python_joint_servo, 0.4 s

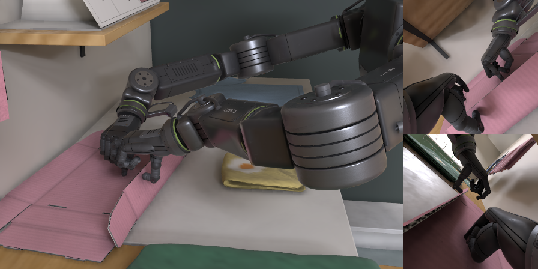R joints 71 7 -78 49 118 -49 -64, 606 97 12, 4 33 -94, 11 94 33, 0, tips 18 37 68, 15 39 104, 5 37 62, -8 34 56, -19 32 51. L joints 84 58 -102 120 14 -53 86, 563 184 53, 40 -6 -91, -91 12 -41, 27, tips 14 -12 91, 13 -67 92, 5 -37 63, -8 -34 56, -18 -33 50. Torso joints 616. Base. Camera 325 925 429, 13 -92 -37, -99 -14 -1
right.servo_j([1.241, 0.127, -1.357, 0.855, 2.063, -0.851, -1.110])
right.gripper.move(0.000)
right.move_thumb(0.018, 0.037, 0.068)
right.move_index(0.015, 0.039, 0.104)
right.move_middle(0.005, 0.037, 0.062)
right.move_ring(-0.008, 0.034, 0.056)
right.move_little(-0.019, 0.032, 0.051)
left.servo_j([1.459, 1.019, -1.787, 2.089, 0.245, -0.929, 1.498])
left.gripper.move(0.027)
left.move_thumb(0.014, -0.012, 0.091)
left.move_index(0.013, -0.067, 0.092)
left.move_middle(0.005, -0.037, 0.063)
left.move_ring(-0.008, -0.034, 0.056)
left.move_little(-0.018, -0.033, 0.050)
torso.move(0.616)
base.move(0.000, 0.000, 0.000)

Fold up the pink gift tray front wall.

right.servo_j([1.236, 0.118, -1.359, 0.836, 2.061, -0.851, -1.122])
right.move_index(0.014, 0.041, 0.104)
right.move_ring(-0.009, 0.034, 0.056)
left.servo_j([1.433, 1.083, -1.792, 2.196, 0.197, -0.972, 1.520])
left.gripper.move(0.026)
left.move_thumb(0.012, -0.013, 0.091)
